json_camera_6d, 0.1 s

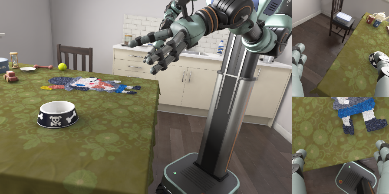R 16 -222 1154, -50 82 26, 28 -13 95, 126, tips 0 -75 146, 12 74 147, -12 74 147. L -6 -102 423, -89 46 -8, -33 -50 80, 126, tips 0 75 145, 12 -74 147, -12 -74 147. Camera 417, 10 -93 -34
{"right": {"position": [0.016, -0.222, 1.154], "rotation": [-0.817, -0.553, 0.165, 0.281, -0.133, 0.950], "gripper": 0.126, "thumb": [0.000, -0.075, 0.146], "index": [0.012, 0.074, 0.147], "middle": [-0.012, 0.074, 0.147]}, "left": {"position": [-0.006, -0.102, 0.423], "rotation": [-0.326, -0.734, -0.596, -0.328, -0.503, 0.799], "gripper": 0.126, "thumb": [0.000, 0.075, 0.145], "index": [0.012, -0.074, 0.147], "middle": [-0.012, -0.074, 0.147]}}

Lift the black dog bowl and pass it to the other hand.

{"right": {"position": [0.016, -0.222, 1.154], "rotation": [-0.816, -0.554, 0.164, 0.281, -0.132, 0.951], "gripper": 0.126, "thumb": [0.000, -0.075, 0.146], "index": [0.012, 0.074, 0.147], "middle": [-0.012, 0.074, 0.147]}, "left": {"position": [-0.011, -0.114, 0.435], "rotation": [-0.364, -0.724, -0.586, -0.274, -0.518, 0.810], "gripper": 0.126, "thumb": [0.000, 0.075, 0.145], "index": [0.012, -0.074, 0.147], "middle": [-0.012, -0.074, 0.147]}}
